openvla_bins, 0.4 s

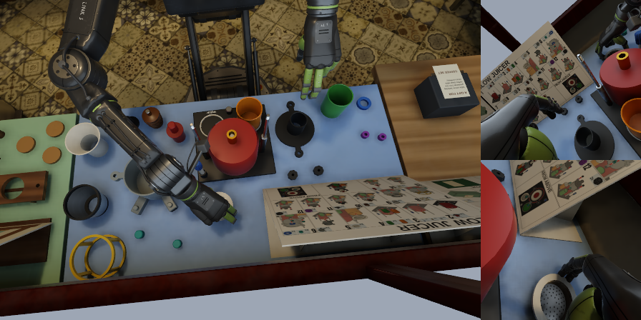R -63 130 713, 2 29 96, 81 55 -19, 74, tips 15 3 124, 23 92 125, 6 92 125, -9 40 61, -20 39 55. L 153 -205 607, 1 28 96, -10 -95 28, 92, tips 15 7 124, 24 -101 125, 6 -101 125, -10 -41 65, -21 -40 59. Base. Camera 1513, -2 -29 -96

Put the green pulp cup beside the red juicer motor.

128 128 128 128 128 128 158 128 128 128 128 128 128 128 128 128 128 128 126 128 128 127 194 124 154 128 143 179 246 128 128 128 128 128 128 128 128 128 128 128 128 128 128 128 128 128 128
